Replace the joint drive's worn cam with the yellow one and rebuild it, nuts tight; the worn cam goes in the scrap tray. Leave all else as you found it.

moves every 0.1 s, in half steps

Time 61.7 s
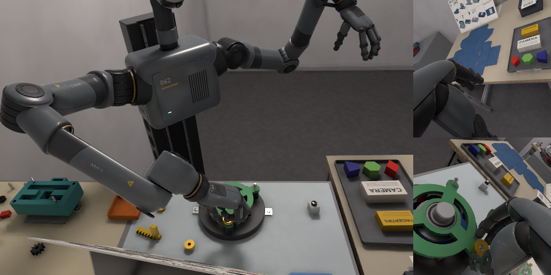C536 R498650368500600500599500513024t517527623i525568624m506568624r487540566e396569383 L609598486499600500446499584096t517513622i529394623m506393625r482393621e568625545

R500500500499434501500t499495501i500498501
R500502500500408503500i500496500m500496500e548534475
R503502500500398503500t501514496i499493498m500494497r500500499
R503502500499396501500t503531490i499487496m500487494r500500497
R501500501499396501500t505542481i498481492m500482491
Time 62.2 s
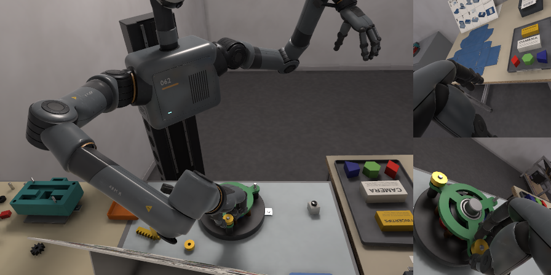C536 R498650367500600500552500586018t517529623i525564624m506563623r487540565e409578377 L609599486499600500446499584096t517513622i529394623m506393625r482393621e568625545

R501500504499394501500t505539482m500484492r500500497
R503500506499394501500t505537484i499482494m500484493r500500497
R504500507497394503500t505534486i499485495m500486494r500500497e597502505
R504500507497394503500t504531488i499487496m500488495r500500497e589492513
R504500507497394503500t503526491i499491497m500492497r500500497
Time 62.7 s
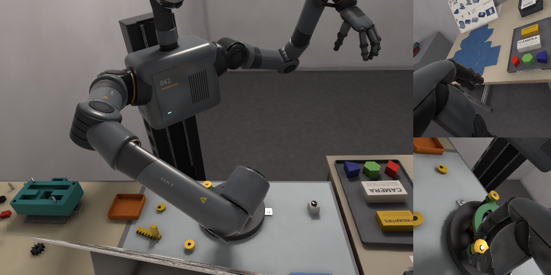C536 R497650366501600500458500591017t517528623i525563624m506562623r487540561e433581377 L609599486499600500446499584096t517513622i529394623m506393625r482393621e568625545

R502500509497392503500t502521493i499493498m500495498
R502502509497394503500t501517495i500495498m500496499r500501497
R502502509497394503500t500515496i500496499m500498499
R501500510497394503500t499513496i500495498
R500500508497392503500t499517495i499492498m500496498r500501499
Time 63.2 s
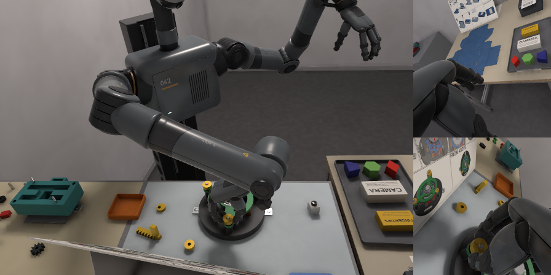C536 R498650366500600500401500515019t518529623i525565624m506562623r487541557e444575382 L609599486499600501446499584096t517513622i529394623m506393625r482393621e568625545

R500500508499392501500t500521493i499489497m500494498r500502499e492452512
R500500508497392500500t500526491i499486496m500491497
R500500508497392500500t500527490i499484495m500490496
R498500507497394500500t500525491
R498500507500394500500t500523492i499484495
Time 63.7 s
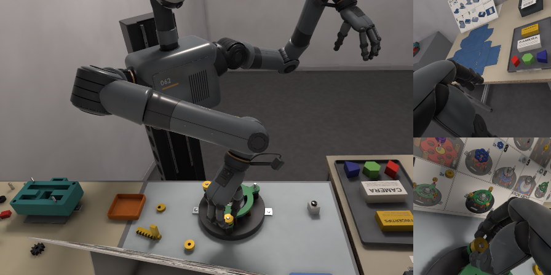C536 R498650367500600500433500426017t518531623i525566625m506564624r486543556e438564383 L609599486499600500446499584096t517513622i529394623m506393625r482393621e568625545

R500500506500394500500t500521492i499485495m500490496e435464503
R500500506499394499500t500519493i499488496m500491496
R500500506499392499500t500517495m500491497
R500500506499392499500t501516495
R498500504499394499500e402502506
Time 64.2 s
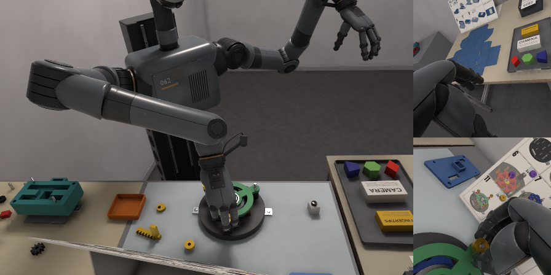C536 R498650367499600500525500403018t515531623i525566624m506565624r486543556e416558383 L609598486499600500446499584096t517513622i529394623m506393625r482393621e568625545

R498500504499396499500
R500500506499406499500
R500500506500418497500
R500500503500432497500
R501498501500460497500t504517495m500490496
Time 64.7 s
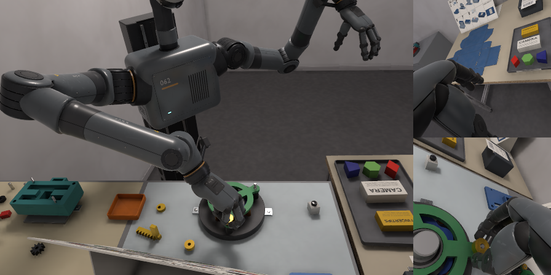C536 R498650367499600499584500446018t515530623i525565624m506565624r486543556e398563385 L609598486499600500446499584096t517513622i529394623m506393625r482393621e568625545

hold
Rt503515496i499491498m500492497
Rt502513496i499492498m500493497
Rt502510497i500494498m500495498
Rt501503499i500498499m500498499
R501500504501502499500t500499500i500501500m500501500
R501500504501506499500i500501500m500501500
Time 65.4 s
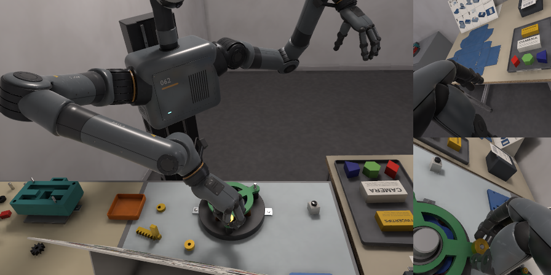C536 R498650367500600500585500447020t516528623i525566624m506565624r486543556e397563385 L609598486499600500446499584096t517513622i529394623m506393625r482393621e568625545

R501498504500510500500t500499500i500502500m500502500
R501500504500522500500t500498500i500503500m500502500e515484502
R501500504501538499500t501493500i501507500m500506500r500499502
R500500503500564500500t501493500m500507500r500498506e536494491
R500500503501588501500i500503500m500506500r500497507
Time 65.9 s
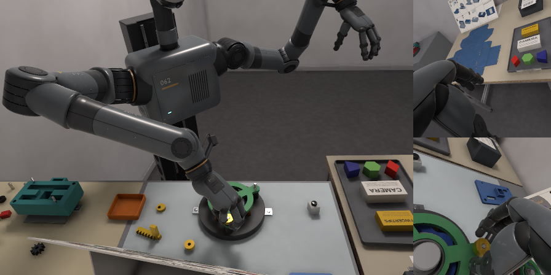C536 R498650368500600501565501424033t516523623i526572624m506572624r487542559e402561384 L609598486499600500446499584096t517513622i529394623m506393625r482393621e568625545

R503500500500602500500m500502500r500498506
R504498499500606500500r500500505
R503500500500606500500m500499500e599498495
R500500500500608500500
R500500500499606501500r500500501
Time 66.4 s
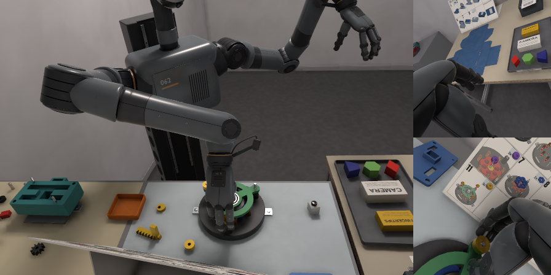C536 R498650367501600501475501403036t516521623i526573624m506573624r487541566e425561382 L609599486499600500446499584096t517513622i529394623m506393625r482393621e568625545

R500500500500606500500e580518505
R500500500500606500500
R500500500501606501500
R500502500503606500500
R499502499501606499500e530538497
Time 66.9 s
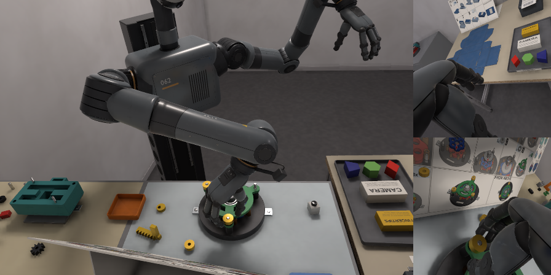C536 R498650368500600500405500469036t516520623i526573624m506573624r487540567e442570382 L609599486499600500446499584096t517513622i529394623m506393625r482393621e568625545

R499500499500604500500
R499500499500604500500
R499500499501604499500
R503502506503604497500
R508502512503604497500m500496500
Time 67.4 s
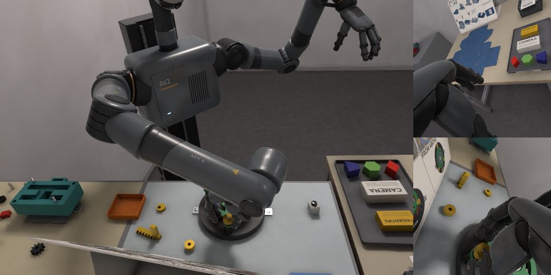C536 R495650365499600499421500561037t516520623i526573624m506576625r487540567e441579380 L608598484500600501446499584096t517513622i529394623m506393625r482393621e568625545

R518500516502606496500 L505504509
R514500509500606497500e437508485 L510504510
R507502502500606497500e424506486
R495502494501608499500m500501500 L496498496
R489500494502606496500m500501500 L493498493
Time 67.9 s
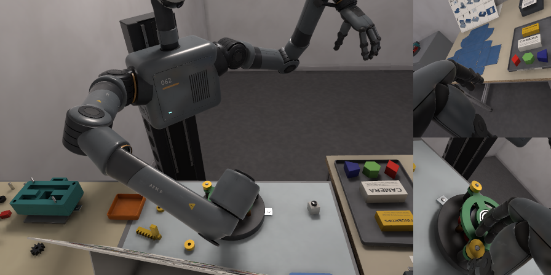C536 R499650368499600500507500600035t516520623i526573624m506572625r487540567e425583376 L609599487499600500446499584096t517513622i529394623m506393625r482393621e567625545

R492500497500606497500
R496500498500606497500 L501500499
R500500500500606497500 L503500500
R499500499499604496500e417464528
R500498500499602496500 L499500501
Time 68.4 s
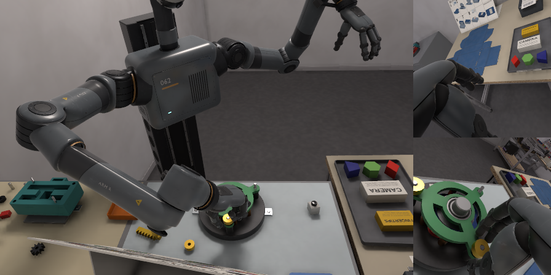C536 R498650367499600500587501549036t516520623i526572624m506573625r487540567e400577379 L609598486499600500446499584096t517513622i529394623m506393625r482393621e568624545

R500498503499596496500i500501501 L500500503
R501498504499560496500
R501496501500522497500
R500500500
hold
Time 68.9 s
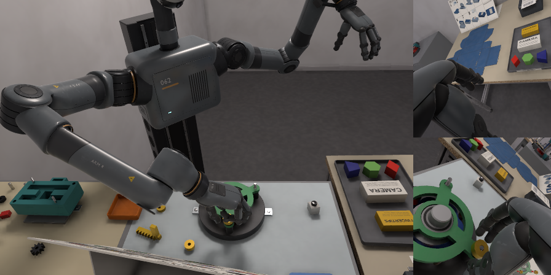C536 R498650367500600500600500504036t516520623i526573625m506573625r487540567e394570383 L609599486499600500446499584096t517513622i529394623m506393625r482393621e568625545

Rt500502500i500496499m500498500
Rt500507500i499493499m500495500
R500500500500498500500t500510500m500495500
R499500499500494500500t500504500i500496500m500495500
R499500499500490500500t500503500i500497500m500495500
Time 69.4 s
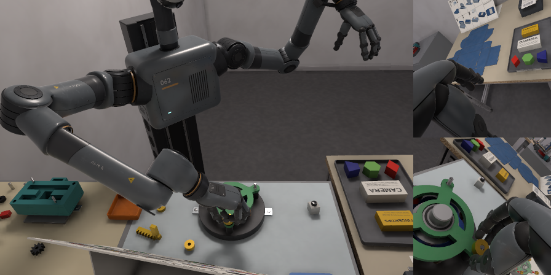C536 R498650367500600500600500506023t516527623i525567624m506568625r487540567e394571383 L609598486499600500446499584096t517513622i529394623m506393625r482393621e568625545

R499500499500480500500t500499500i500499500m500498500
R500502500499466501500t501510498i500497499m500496498r500500499
R500502500499440501500t503526491i499489497m500489495r500500497
R500502500499412501500t505539482i498481493m500483491
R503500500499398501500m500483492r500500497
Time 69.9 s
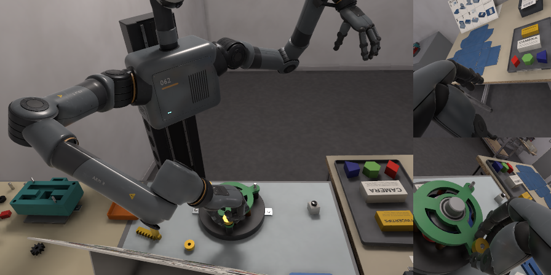C536 R497650367500600499587500550018t517531623i525565624m506565624r487540564e399578379 L609598486499600500446499584096t517513622i529394623m506393625r482393621e568625545

R503500503500394503500t504535484i498481493m500482492r500500497e584524476
R504500504500394503500t503533485m500484493r500500497
R503500506499394501500t503530487i499483494m500485494r500500497
R503500506499394501500t502527489i499486496m500488496r500500497
R503502506497394503500t502524491i499489497m500491497
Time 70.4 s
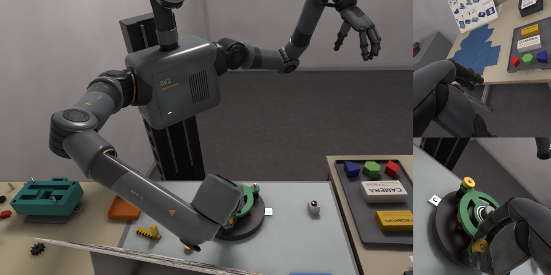C536 R498650366501600500507499600017t517530623i525564624m506563623r487540560e423584376 L609598486499600500446499584096t517513622i529394623m506393625r482393621e568625545

R502502509497394503500t501522492i499491497m500492497r500501498
R502502509497392503500t501519494i499492498m500494498r500501498e580486516
R501502507497392503500t501517495i500494498m500496498
R501500507496394504500m500497499r500501499
R501500507496394504500t500518495m500496499
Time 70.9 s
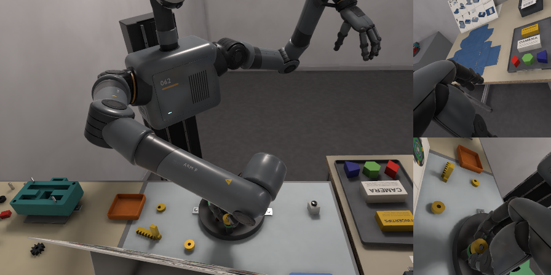C536 R498650366501600501421500561018t518528623i525564624m506562623r487542557e441581379 L609599486499600500446499584096t517513622i529394623m506393625r482393621e568625545

R501500507497392503500t500523492i499491497m500495498r500501499
R501500507499394501500t500525491i499489497m500493497
R500500508497394500500
R498500507497392500500t500525491i499487496m500492497e481450509
R500500506496392501500t499525491
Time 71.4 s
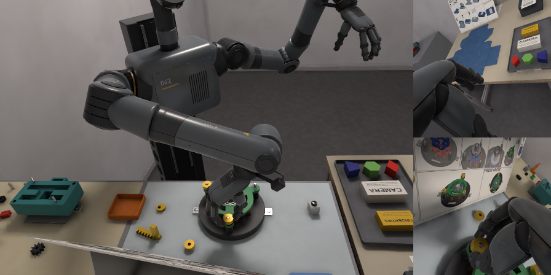C536 R498650367501600501405501468017t518530623i525565624m506563623r486543556e441570382 L609599486499600500446499584096t517513622i529394623m506393625r482393621e568625545

R500500506496392501500t499524492
R500500506499394501500t499522492
R498500504500394500500t500520493i499487496
R498500504499394499500t500519493
R498500504499394499500t501518494i499488496m500491497e412480502
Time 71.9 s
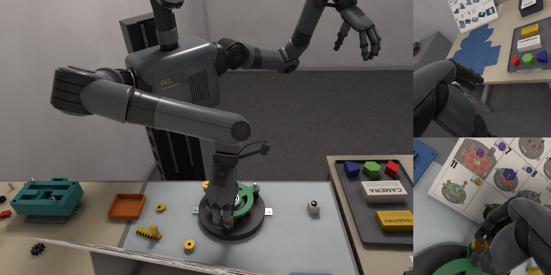C536 R498650367500600500474500403017t516531623i525566624m506564624r486543556e425562382 L609599486499600500446499584096t517513622i529394623m506393625r482393621e568625545

R498498504499392499500t501517494m500492497
R500498503499392499500
R500498503499396499500i499489497m500491497
R500498503499406499500t502519493i499488496m500490496e424510513
R500498503499418499500t502521493i499487496m500489496e444506513
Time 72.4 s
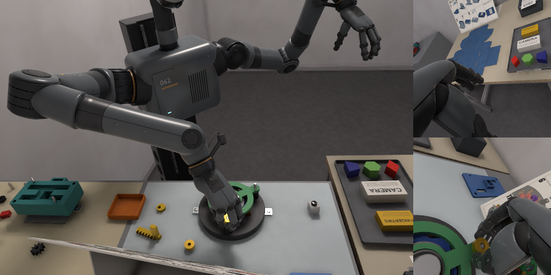C536 R498650367499600500563500423018t516531623i525566624m506565624r486543556e402562384 L609598486499600500446499584096t517513622i529394623m506393625r482393621e568625545

R500498503500430497500
R501498501500456497500t503522492
hold
R501498501
Rt503521493m500490496
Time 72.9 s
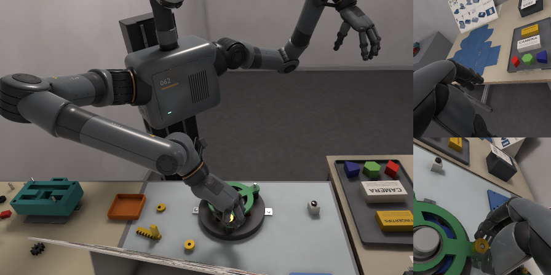C536 R498650367500600500585500448017t515531623i525565624m506565624r486543556e396564385 L609598486499600500446499584096t517513622i529394623m506393625r482393621e568625545

Rt503516495i499491497m500492497
Rt501506498i500497499m500497499
R501498501500502500500t500499500i500501500m500501500
R501498501500506500500i500501500
R500498503500510500500t500499500i500502500m500502500
R500500503500520500500t500499500i500502500m500502500
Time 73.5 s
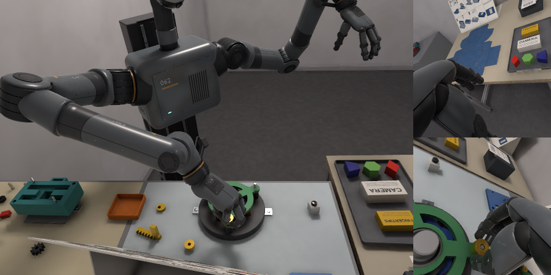C536 R498650367500600500583500444022t515528623i525567624m506567625r486543556e397564385 L609598486499600500446499584096t517513622i529394623m506393625r482393621e568625545

R500500503501536501500t501494500i501506500m500506500r500499502
R501500501501562501500t501493500i501506500m500507499r500499505e536492491
R501500501500586500500t501494500i500504500r500498506
R500502500500602500500t501497500m500502500r500498506
R501500499500606500500r500499505
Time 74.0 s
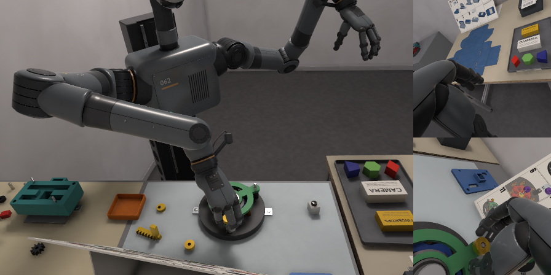C536 R498650367500600501534500406036t516521623i526573624m506574624r487540562e409562383 L609598486499600500446499584096t517513622i529394623m506393625r482393621e568625545

R501500499500606500500m500499501r500500504
R500500500501606501500e598506497
R499502501501606501500
R500502500501606501500e586516505
R500502500501606501500
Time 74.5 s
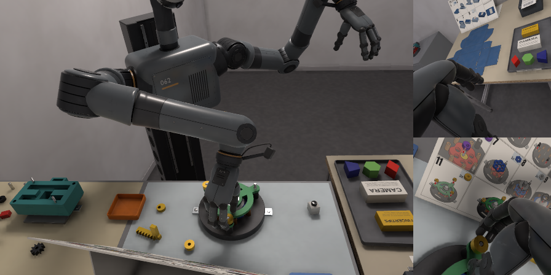C536 R498650367501600500441501420036t516521623i526573624m506573625r487540566e433564382 L609598486499600500446499584096t517513622i529394623m506393625r482393621e568625545

R500500500501606501500
R500500500503604500500
R499500499501604499500
R499502499501604499500e520538495
R499502499503606500500
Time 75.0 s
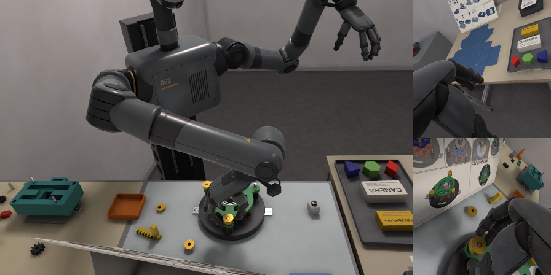C536 R498650367501600500400501505036t516521623i526573624m506573625r487540566e443574381 L609598486499600500446499584096t517513622i529394623m506393625r482393621e568625545

R499500499503606500500
R499500499501604499500
R499500499501604499500
R497502497501604499500
R497500497501606499500e434508485
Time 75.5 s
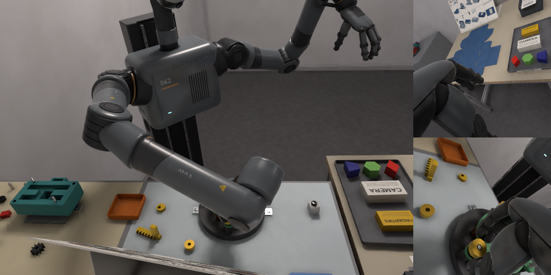C536 R498650367500600500449500586036t516521623i526573624m506573625r487540566e437583378 L609598486499600500446499584096t517513622i529394623m506393625r482393621e568625545

R497500500501606499500
R499500499500604497500
R499500499500606497500
R499498499500604497500
R497500500500604497500
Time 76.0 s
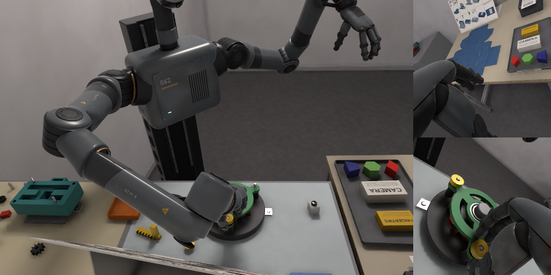C536 R498650367499600500543501590036t516521623i526573624m506573625r487540566e414582376 L609598486499600500446499584096t517513622i529394623m506393625r482393621e568625545

R497498500500606497500
R497498500502606496500
R499498501499600496500
R499498501499596496500
R501496501499568496500
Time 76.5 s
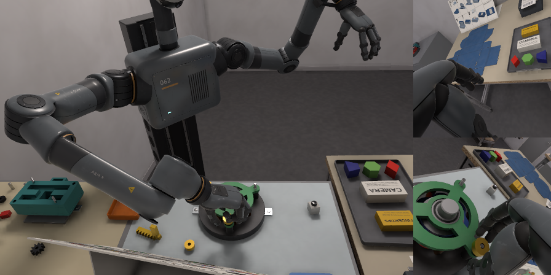C536 R497650367499600500599501516036t516521623i526573624m506573625r487540566e395574382 L609598486499600500446499584096t517513622i529394623m506393625r482393621e568625545

R503496503
hold
R499500499500500500500
hold
Rm500498500
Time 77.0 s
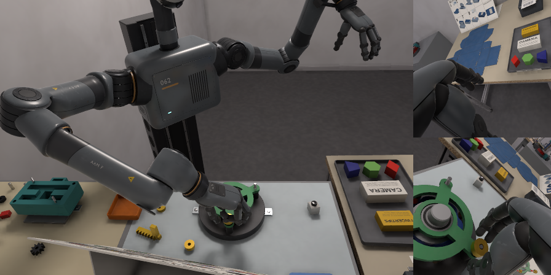C536 R498650367500600500600500504036t516521623i526573624m506573625r487540566e394572383 L609598486499600500446499584096t517513622i529394623m506393625r482393621e568625545

Rt500506501i499495501m500494500
R501500501500498500500t500510501i499490501
R500500500500496500500t500506500i500495500m500494500
R500500500500492500500t500505500i500495500m500495500
R500500500500482500500t501504499i500496499m500498499
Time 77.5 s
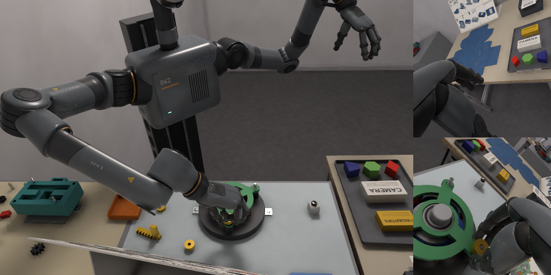C536 R498650367500600500600500507022t516527624i525566625m506566625r487540566e394572383 L609598486499600500446499584096t517513622i529394623m506393625r482393621e568625545

R500500500500470500500t502514496i499491498m500495497r500500498
R500500500499444501500t502521493i499489496m500492496r500500497
R500500500499416501500t501518494
R501500501499400501500t501518494i499489496r500500497
R501500501499396501500t502519494m500492497r500500497
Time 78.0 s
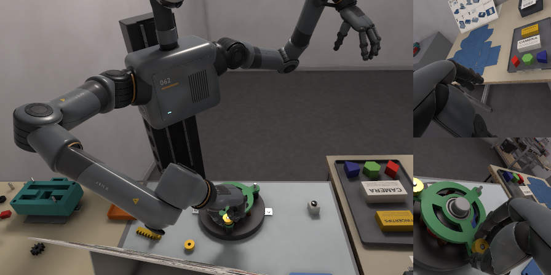C536 R497650367500600500578500563018t517530623i525564624m506564624r487540563e402580378 L609598486499600500446499584096t517513622i529394623m506393625r482393621e568625545

R503500503499394501500t502521493i499489497e591518481
R503500503499394501500m500492497r500500497
R504500504500394503500
R503500506498394504500t502520493i499490497m500493497r500501497
R503500506497394503500t502519494i499491497m500494498
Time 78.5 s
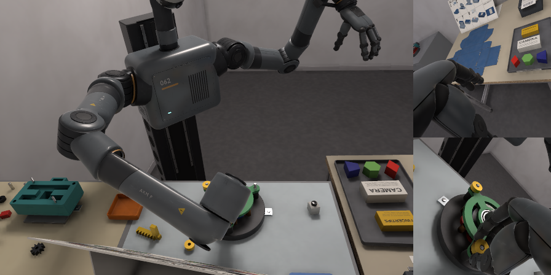C536 R497650366501600501491500600018t516529623i525563624m506563623r487541559e426585376 L609598485499600500446499584096t517513622i529394623m506393625r482393621e568625545

R503500506497394503500t502518494i499492497m500496498r500501498
R502500509497394503500m500496499r500501499
R502500509497392503500t501518494r500501499e555474518
R502500509496392501500t501521493i499491498r500501499e542458519
R502500509496392501500t500523492i499490497m500495498e530444521
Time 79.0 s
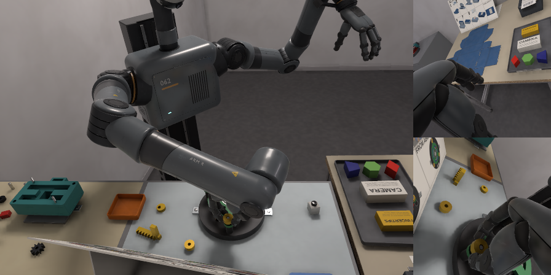C536 R498650366501600501412501548018t518528623i525564624m506562623r486542557e442580380 L609599485499600501446499584096t517513622i529394623m506393625r482393621e568625545

R501500507496392501500e513446518
R500500508497394503500t499521493
R500498508497394503500i499488496
R500498508499392501500
R498498507497394500500
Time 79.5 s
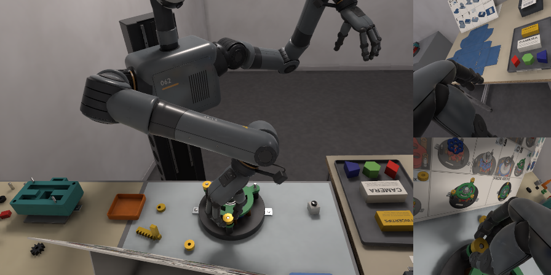C536 R498650366500600501412500453018t518530623i525565625m506564624r486543556e440567383 L609599486499600501446499584096t517513622i529394623m506393625r482393621e568625545

R498500507497394500500
R498500507497392500500
R497498506500394500500i499486496m500492497
R497498506500394500500
R498498504499394499500
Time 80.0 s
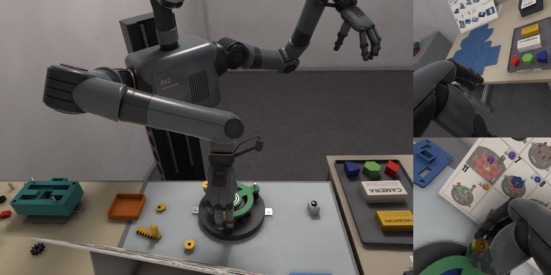C536 R498650367499600500489500401018t516531623i525565625m506565624r486543556e422561382 L609599486499600500446499584096t517513622i529394623m506393625r482393621e568625545

R498498504499394499500
R497498503499394499500e402508512
R497498503499402499500
R499498501499414499500t503518494
R499498501500426497500
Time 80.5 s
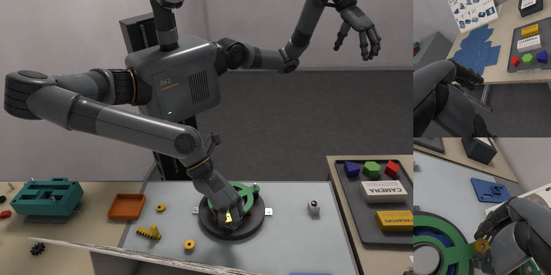C536 R498650367499600500572501431018t515531623i525565625m506565624r486543556e400563384 L609598486499600500446499584096t517513622i529394623m506393625r482393621e568625545

R500496500500452497500
hold
R501498501500496497500t502517494i499488496
hold
hold
